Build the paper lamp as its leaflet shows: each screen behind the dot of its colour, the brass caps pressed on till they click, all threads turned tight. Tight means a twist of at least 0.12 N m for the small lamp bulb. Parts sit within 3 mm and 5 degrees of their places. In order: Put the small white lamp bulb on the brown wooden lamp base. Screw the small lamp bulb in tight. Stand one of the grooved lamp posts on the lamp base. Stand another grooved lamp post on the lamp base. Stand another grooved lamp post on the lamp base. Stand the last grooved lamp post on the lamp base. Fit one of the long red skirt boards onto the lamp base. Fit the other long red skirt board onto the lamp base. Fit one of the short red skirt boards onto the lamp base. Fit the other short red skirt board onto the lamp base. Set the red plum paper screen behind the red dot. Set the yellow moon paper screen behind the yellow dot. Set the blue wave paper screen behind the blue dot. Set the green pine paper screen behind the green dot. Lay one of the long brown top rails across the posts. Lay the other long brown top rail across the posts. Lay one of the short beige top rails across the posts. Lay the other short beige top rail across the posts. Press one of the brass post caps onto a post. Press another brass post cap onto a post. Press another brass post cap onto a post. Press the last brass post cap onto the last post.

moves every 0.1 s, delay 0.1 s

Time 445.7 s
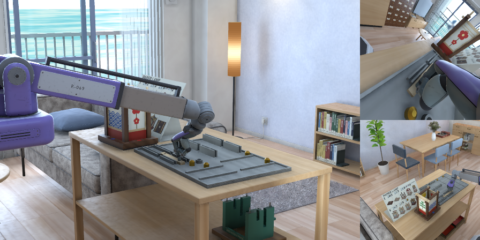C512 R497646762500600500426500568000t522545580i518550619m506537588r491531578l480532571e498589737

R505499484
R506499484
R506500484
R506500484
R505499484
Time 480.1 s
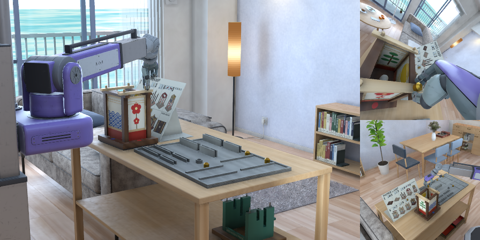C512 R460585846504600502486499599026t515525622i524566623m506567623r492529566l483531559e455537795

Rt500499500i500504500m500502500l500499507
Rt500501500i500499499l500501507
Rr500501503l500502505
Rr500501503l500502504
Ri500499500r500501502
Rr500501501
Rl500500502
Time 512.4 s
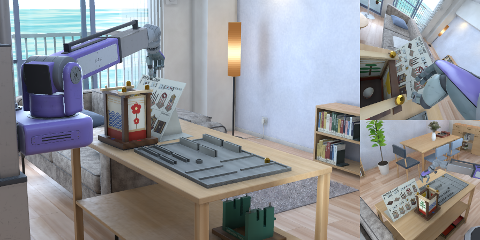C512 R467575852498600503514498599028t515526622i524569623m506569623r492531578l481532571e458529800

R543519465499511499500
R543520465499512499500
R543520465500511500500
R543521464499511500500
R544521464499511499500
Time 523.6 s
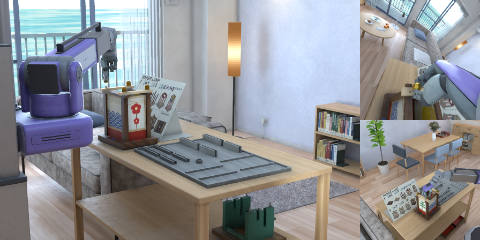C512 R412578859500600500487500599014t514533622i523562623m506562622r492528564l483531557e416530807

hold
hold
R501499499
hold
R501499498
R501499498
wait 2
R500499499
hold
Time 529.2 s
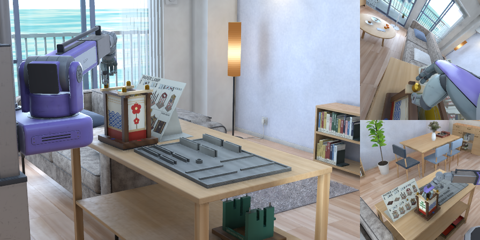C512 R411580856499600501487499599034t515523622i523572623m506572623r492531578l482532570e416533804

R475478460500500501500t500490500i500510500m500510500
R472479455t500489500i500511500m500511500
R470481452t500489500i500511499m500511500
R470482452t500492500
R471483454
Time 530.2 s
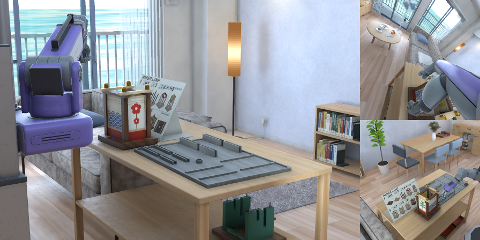C512 R387563818499600502487498599070t515505622i523590623m506590623r492531578l482532570e395520765

hold
hold
hold
R500499499
hold
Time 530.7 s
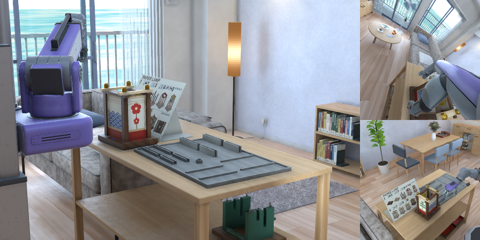C512 R385562816498600501487499599070t515505622i523590623m506590623r492531578l482532570e395519764

hold
hold
hold
hold
hold
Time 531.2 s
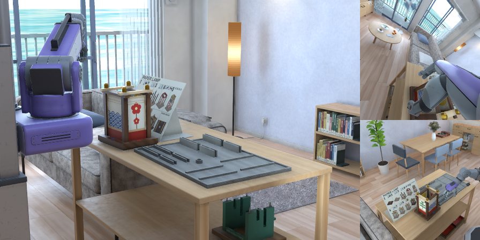C512 R385562816498600501487499599070t515505622i523590623m506590623r492531578l482532570e394519764

done
